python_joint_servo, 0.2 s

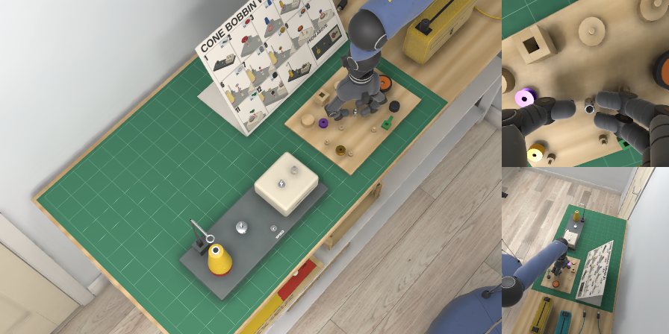R joints 106 53 -125 112 -66 0 -71, 681 -374 867, 1 -1 -100, -80 -60 0, 23, tips 0 -23 158, 15 22 160, -15 22 160. Torso joints 718. Base. Camera 603 506 2366, 18 -39 -90, -95 -30 -6
arm.servo_j([1.848, 0.932, -2.180, 1.955, -1.155, -0.005, -1.237])
arm.gripper.move(0.023)
arm.move_thumb(0.000, -0.023, 0.158)
arm.move_index(0.015, 0.022, 0.160)
arm.move_middle(-0.015, 0.022, 0.160)
torso.move(0.718)
base.move(0.000, 0.000, 0.000)

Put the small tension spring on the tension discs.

arm.servo_j([1.841, 0.937, -2.173, 1.957, -1.156, -0.014, -1.239])
